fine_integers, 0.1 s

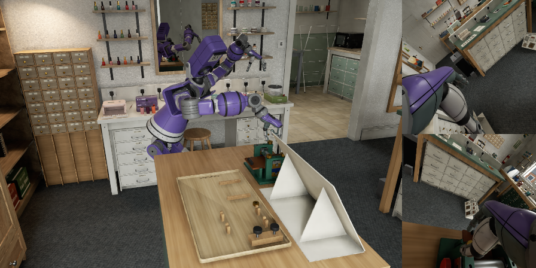R 591 -324 998, 0 0 -100, 100 10 0, 19, tips 13 22 125, 15 68 126, 7 43 74, -10 40 66. L 401 380 1206, 0 0 -100, -94 -34 0, 96, tips 15 12 123, 21 -106 124, 4 -106 125, -13 -107 122. Base. Camera 679 -1717 1580, -29 88 -37, 95 30 -2
59077,-32364,99813,-21063,-23272,-20,1935,1331,2150,12466,1537,6823,12551,651,4347,7384,-971,4036,6568,40114,37992,120588,25720,-18031,-17,9600,1511,1202,12308,2107,-10569,12422,400,-10623,12529,-1251,-10687,12155,0,0,0

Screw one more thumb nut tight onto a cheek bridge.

57961,-33461,99740,-21075,-23243,-15,1390,1839,2649,12409,1527,6824,12552,648,4330,7328,-973,4046,6491,40233,38074,120504,25710,-18021,-23,9600,1511,1199,12309,2107,-10568,12422,400,-10622,12529,-1251,-10687,12155,38,46,3
